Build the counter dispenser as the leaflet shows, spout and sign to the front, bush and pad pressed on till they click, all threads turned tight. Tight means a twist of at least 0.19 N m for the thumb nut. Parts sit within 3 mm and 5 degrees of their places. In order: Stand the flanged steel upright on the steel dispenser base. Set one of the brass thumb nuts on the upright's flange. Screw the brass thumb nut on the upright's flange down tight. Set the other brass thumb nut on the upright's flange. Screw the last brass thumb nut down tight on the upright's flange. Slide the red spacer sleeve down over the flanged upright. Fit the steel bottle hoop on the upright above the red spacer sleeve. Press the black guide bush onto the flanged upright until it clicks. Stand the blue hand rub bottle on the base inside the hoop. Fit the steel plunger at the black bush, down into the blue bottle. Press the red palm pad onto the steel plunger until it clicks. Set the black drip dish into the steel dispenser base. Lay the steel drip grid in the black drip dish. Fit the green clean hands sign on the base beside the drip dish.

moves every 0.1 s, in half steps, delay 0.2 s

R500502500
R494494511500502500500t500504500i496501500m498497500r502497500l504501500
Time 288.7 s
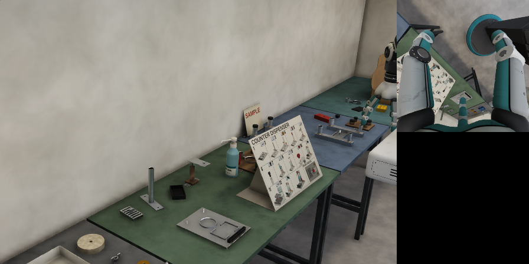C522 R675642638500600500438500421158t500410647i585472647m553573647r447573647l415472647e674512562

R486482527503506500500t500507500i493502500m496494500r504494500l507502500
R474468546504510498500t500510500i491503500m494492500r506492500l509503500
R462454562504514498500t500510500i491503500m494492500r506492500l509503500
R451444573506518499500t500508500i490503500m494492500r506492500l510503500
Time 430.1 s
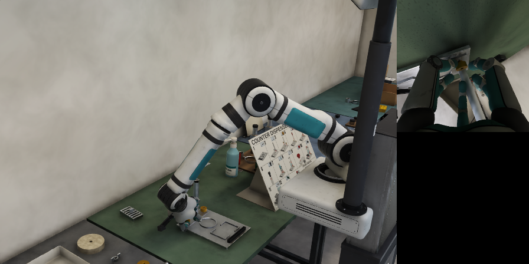C522 R496727601521571568520429568042t500470647i527494646m517523646r483522646l474491647e546604573

R502502507505512509500
Ri500499500
Rt500505498
Rt500506498
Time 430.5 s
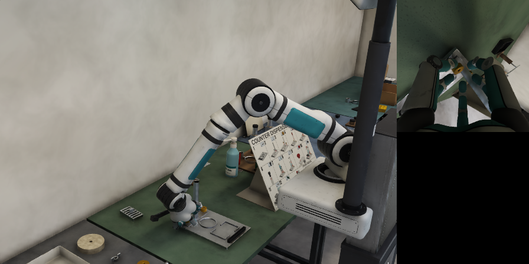C522 R496727602521571567549433555042t500469647i526492646m517523646r483522646l474491647e546604573

R504502501
R502502491t500507498
R499502486497488487500
R499502489489458460500
R501500496481434438500
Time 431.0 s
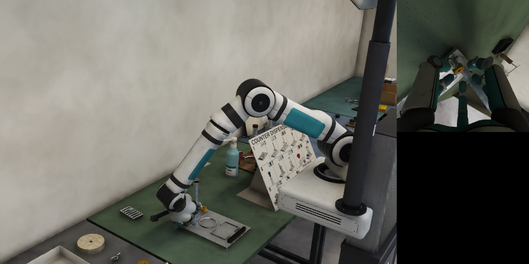C522 R496727601521571567549433555040t500471647i526491646m517523646r483522646l474491647e546604573

R501500498478424428500t500497501
R503500500477424427500t500496501
R503500500477424427500
R502500501477424427500
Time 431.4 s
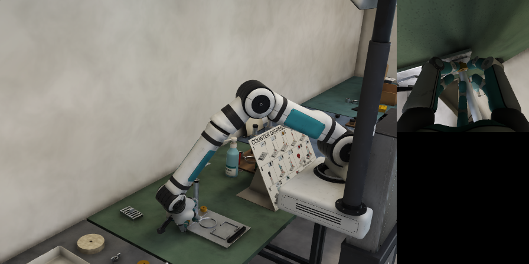C522 R495727600521570568495431573038t500476645i526491646m517523646r483522646l474491647e546605572

R502500501478424428500
R502502501478424428500
R502502501477424427500
R502500501477424427500
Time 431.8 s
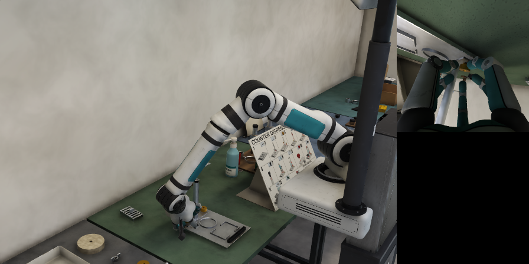C522 R495727600521570568426466558040t500472646i526491646m517523646r483522646l474491647e546605572

R502500501477424427500
R501500498477424427500
R501500498477424427500
R502500501479424428500
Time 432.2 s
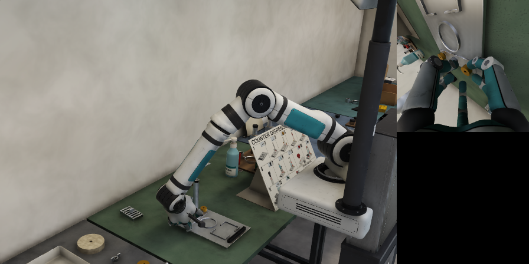C522 R495727600521571568402521508040t500472646i526491646m517523646r483522646l474491647e546605572

R502500501479424428500
R502502501477424427500
R502502501477424427500
R502500501477424427500
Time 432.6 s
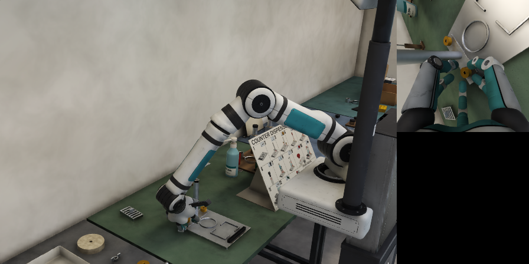C522 R495727600521571568438563453040t500472646i526491646m517523646r483522646l474491647e546605572

R503500500478422428500
R503500500478422428500
R502500501477424427500
R502500501477424427500
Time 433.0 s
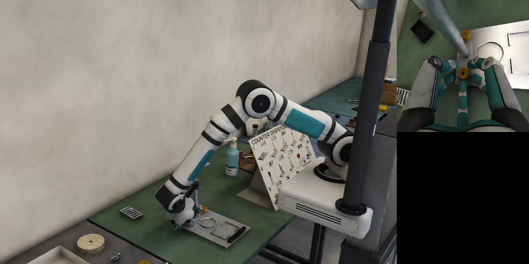C522 R495727600521571567511567426040t500472646i526491646m517523646r483522646l474491647e546605572

R502500501478424428500
R503500500478424428500
R503502500477424427500
R503502505481436438500
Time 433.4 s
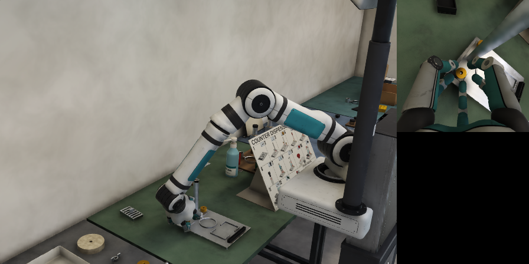C522 R495727600521571567577530444040t500472646i526491646m517523646r483522646l474491647e546605572

R506500515489464466500
R508500519500500500500
R506500512512540539500
R504502508521566563500
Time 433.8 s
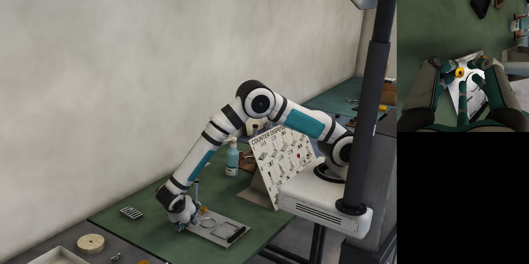C522 R496727601522571568598487482040t500472646i526491646m517523646r483522646l473491647e546605573

R505502507523576573500
R503502505522578575500l504498499
R503500503522578575500
R500500503523578573500
